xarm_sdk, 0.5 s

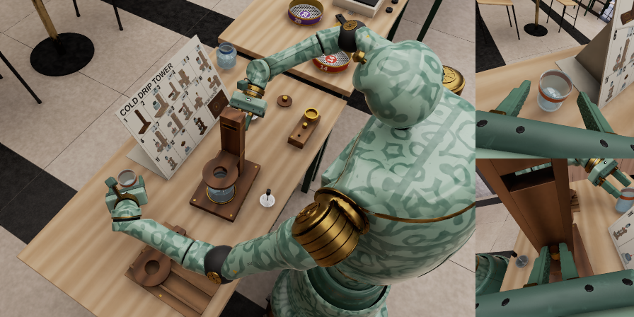R 493 15 180, -26 83 -50, 95 30 0, 17. L 670 344 92, 73 -45 -51, -52 -85 2, 77. Base. Camera 16 566 1144, 36 -41 -84, -75 -66 0
right.set_servo_cartesian([493.2, 15.2, 179.6, 179.7, -59.9, 107.7])
right.set_gripper_position(128)
left.set_servo_cartesian([669.9, 344.1, 92.0, 178.2, -59.1, -29.8])
left.set_gripper_position(595)
base.move(0.0, 0.0, 0.0)

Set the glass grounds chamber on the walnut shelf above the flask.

right.set_servo_cartesian([492.8, 14.3, 158.5, 179.7, -59.9, 107.6])
right.set_gripper_position(50)
left.set_servo_cartesian([694.3, 328.0, 71.8, 178.5, -59.0, -29.9])
base.move(-0.1, -0.1, 0.0)
